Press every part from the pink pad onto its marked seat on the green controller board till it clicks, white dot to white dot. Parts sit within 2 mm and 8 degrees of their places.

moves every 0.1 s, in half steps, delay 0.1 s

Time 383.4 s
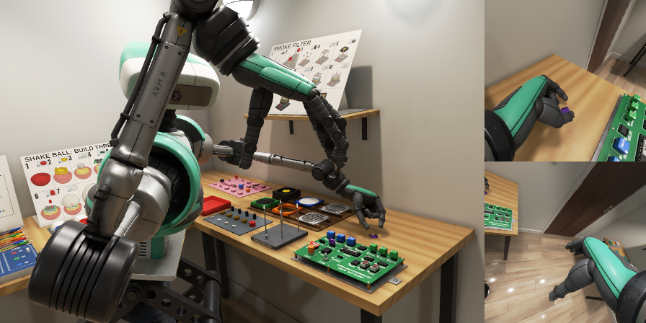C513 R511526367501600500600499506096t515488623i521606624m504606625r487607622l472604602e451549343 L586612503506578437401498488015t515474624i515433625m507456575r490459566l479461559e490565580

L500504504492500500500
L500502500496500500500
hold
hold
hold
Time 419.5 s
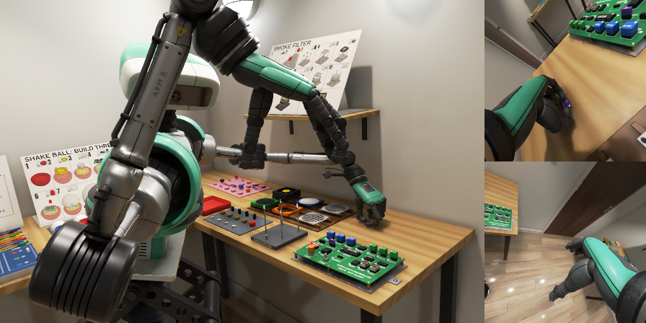C513 R511526367501600500600499506096t515488623i521606624m504606625r487607622l472604602e451549343 L590622524501600497458503591008t518470606i518437608m506456574r490460566l478461559e501566567

Lt499502500i500501499
Lt500499499i501503498m500500499r500500499l501500499
Lt501497498m500500497r500500497l501500497
Lt501496499i501504499m500500497
Lt500497499m500500497r500500497l501500497
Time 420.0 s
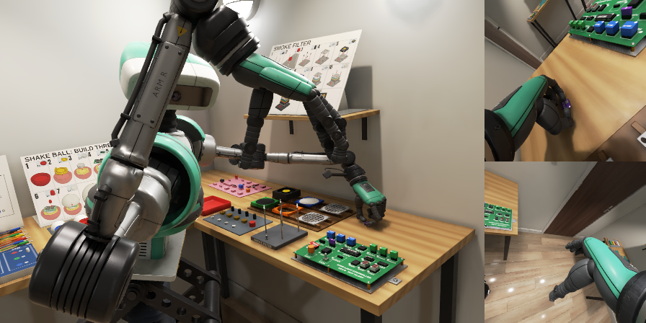C513 R511526367501600500600499506096t515488623i521606624m504606625r487607622l472604602e451549343 L590622524501600497458503591008t518471606i518439608m506456572r490460564l479461558e501566567

Li500505498m500500497r500500497
Lm500500497l500500498
Lt500497499i501506498m500500497r500500497l500499498
hold
L500496500m500500497r500499498l500499499
